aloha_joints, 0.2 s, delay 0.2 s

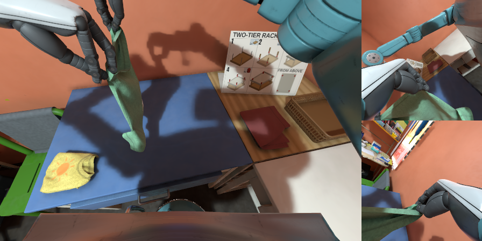R joints 116 -3 -87 59 102 -44 2, 574 186 1167, 16 30 -94, 44 83 34, 0, tips 14 44 122, 21 51 125, 4 53 124. L joints 113 67 -68 128 122 -64 -5, 357 142 1168, 6 -20 -98, -29 94 -21, 0, tips 10 -49 122, 20 -37 120, 5 -56 128. Torso joints 270. Base. Head 0 55. Camera 155 0 1314, 57 0 -82, 0 -100 0
[1.974, 1.161, -1.182, 2.229, 2.130, -1.123, -0.086, 0.00, 0.010, -0.049, 0.122, 0.020, -0.037, 0.120, 0.005, -0.056, 0.128, 2.023, -0.050, -1.514, 1.025, 1.773, -0.762, 0.036, 0.00, 0.014, 0.044, 0.122, 0.021, 0.051, 0.125, 0.004, 0.053, 0.124, 0.270, 0.000, 0.000, 0.000, -0.001, 0.959]

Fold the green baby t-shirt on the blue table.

[1.920, 1.304, -1.144, 2.239, 2.221, -1.181, -0.244, 0.00, 0.019, -0.078, 0.107, 0.018, -0.026, 0.113, 0.005, -0.038, 0.118, 1.989, -0.123, -1.526, 1.014, 1.700, -0.652, 0.097, 0.00, 0.020, 0.072, 0.107, 0.019, 0.030, 0.114, 0.005, 0.042, 0.119, 0.270, 0.000, 0.000, 0.000, -0.002, 0.958]
